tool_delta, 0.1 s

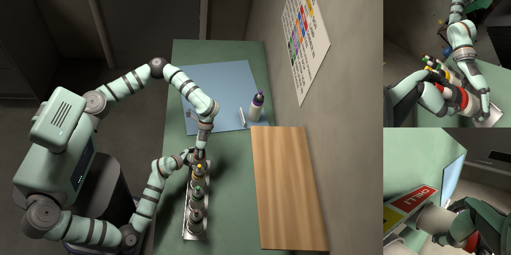R 37 1209 632, 85 53 -6, 7 0 100, 50, tips 13 9 104, 18 71 105, 4 71 105. L 39 1129 633, 0 100 0, 15 0 99, 37, tips 13 -15 104, 21 -64 105, 5 -64 105. Base. Camera 1306, 0 83 55, 100 0 0

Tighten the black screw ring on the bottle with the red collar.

R500500500500500500485t502536490i499476496m501486497 L501499499500501500487t500501500i500499500m500499500
